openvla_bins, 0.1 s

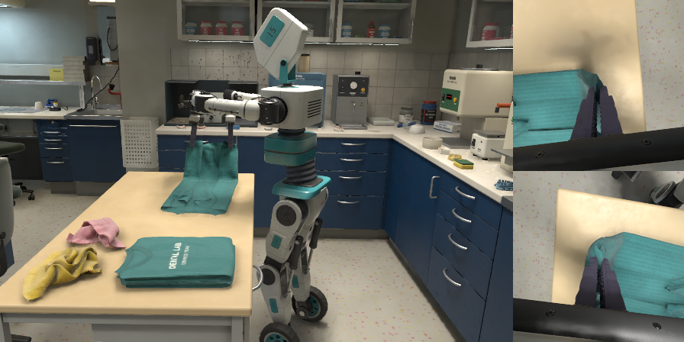R -136 -134 2224, -2 96 28, 1 28 -96, 6. L -339 -138 2228, -16 95 28, 0 -28 96, 6. Base. Camera 1442, 2 -96 -26

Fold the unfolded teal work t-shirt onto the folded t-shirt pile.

128 126 118 126 128 127 14 128 127 118 128 128 128 14 128 128 128
